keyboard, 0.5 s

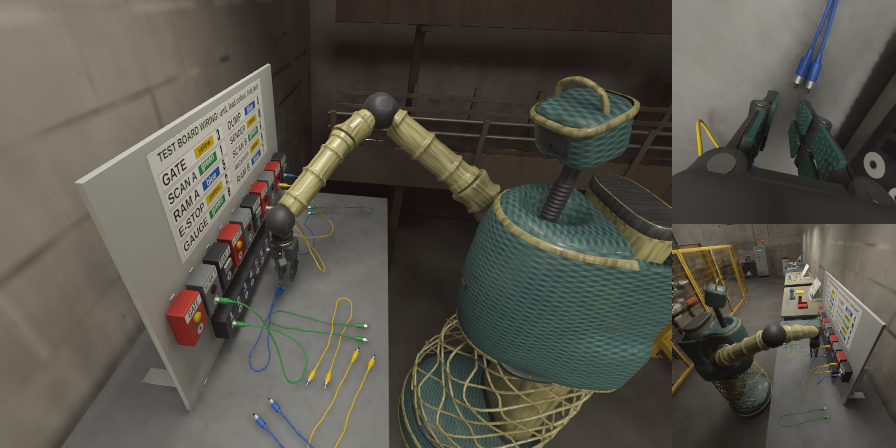R -145 782 808, 2 99 10, -98 0 21, 25. Base. Camera 831, 1 58 81, 100 -2 0

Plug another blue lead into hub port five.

> f26 s3 x5
